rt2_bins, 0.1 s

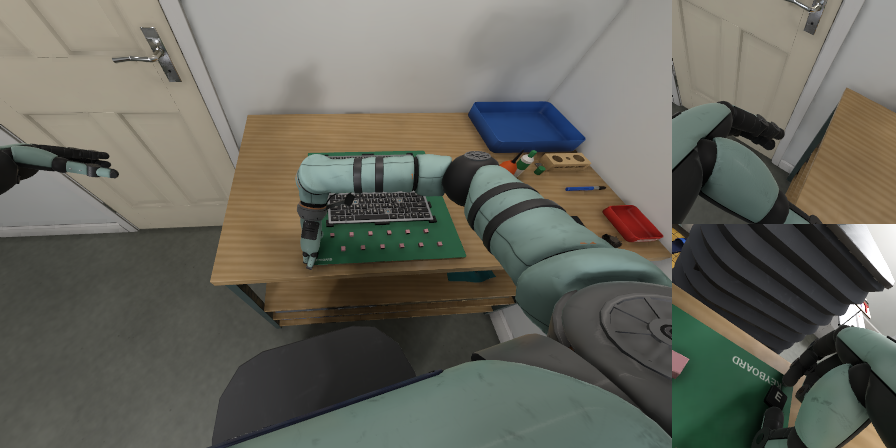R 371 -45 829, 0 0 -100, -89 45 0, 12, tips 14 22 90, 14 57 91, 5 36 63. L 465 241 1102, 27 -78 -57, -79 -52 33, 81, tips 13 10 103, 18 -89 104, 3 -89 105. Camera 128 -18 1358, 51 -16 -84, -26 -97 3

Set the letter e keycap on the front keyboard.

0 128 128 128 128 128 128 217 128 129 128 128 127 128 128 128 128 128 128 128 128 128 128 0 128 128 128 128 128 128 128 128 128
